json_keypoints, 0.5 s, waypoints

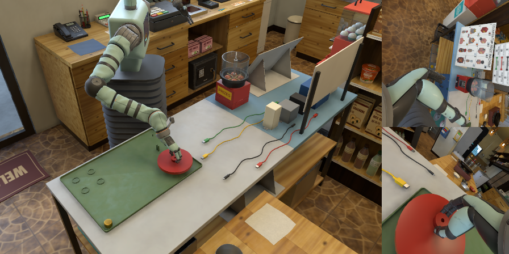R 259 -626 53, 7 5 -100, 60 -80 0, 28, tips 12 19 104, 20 59 105, 5 60 105. L 298 298 375, 36 -93 -8, -39 -23 89, 81, tips 13 10 103, 18 -89 104, 3 -90 105. Base. Camera 342 -1691 1063, -1 79 -62, 100 2 1
{"right": {"points": [249.8, -632.4, 172.9, 244.2, -606.8, 53.3, 273.0, -645.0, 53.4], "thumb": [12.1, 19.2, 104.4], "index": [20.1, 59.2, 105.5], "middle": [5.5, 60.1, 104.9]}, "left": {"points": [255.0, 410.0, 384.6, 278.6, 286.9, 419.5, 317.6, 310.0, 329.7], "thumb": [12.7, 10.3, 103.3], "index": [17.8, -89.0, 104.3], "middle": [3.4, -89.5, 105.3]}, "base": [0.0, 0.0, 0.000]}

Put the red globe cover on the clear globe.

{"right": {"points": [299.3, -566.0, 252.1, 296.8, -547.6, 132.4, 319.6, -571.9, 132.8], "thumb": [14.1, 34.2, 100.4], "index": [19.1, 52.7, 104.2], "middle": [5.5, 53.1, 102.9]}, "left": {"points": [256.4, 411.7, 384.8, 278.7, 288.2, 419.0, 317.9, 311.4, 329.3], "middle": [3.4, -89.4, 105.3]}, "base": [0.1, 0.1, 0.001]}
